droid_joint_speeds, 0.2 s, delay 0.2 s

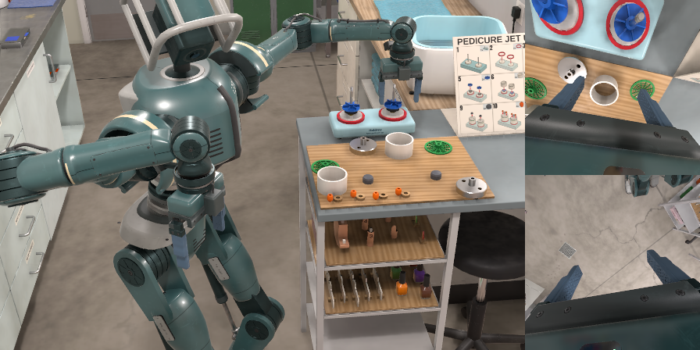R joints 14 111 10 120 -60 100 -148, 299 -376 291, 0 0 -100, 0 100 0, 110. L joints 80 92 -75 85 89 -96 -66, 355 597 149, 0 1 -100, 86 51 0, 90. Torso joints 428. Base. Camera 873 -1181 1040, -41 74 -53, 89 46 -4

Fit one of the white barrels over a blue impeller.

[0.01, 0.00, -0.01, 0.00, 0.00, 0.00, 0.00, 0.00, -0.24, -0.14, -0.15, 0.18, -0.03, 0.38, 0.30, 0.18, 0.000, 0.000, 0.000, 0.00]
